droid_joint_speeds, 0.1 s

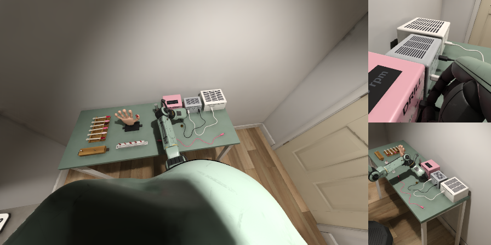R joints -43 22 76 -42 -79 111, 644 329 37, 42 28 -86, 55 -83 0, 0, tips 23 41 128, 25 67 131, 8 54 75, -14 52 67. Torso joints 646. Base. Head 25 56. Camera 94 30 834, 51 24 -83, 43 -90 0

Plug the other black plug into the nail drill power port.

[0.00, -0.01, 0.02, 0.00, -0.01, -0.01, 1.00, 0.000, 0.000, 0.000, 0.000, 0.000, 0.000, 0.000, 0.000, 0.000, 0.000, 0.000, 0.000, 0.000, 0.000, 0.000, 0.00, 0.00, 0.00]
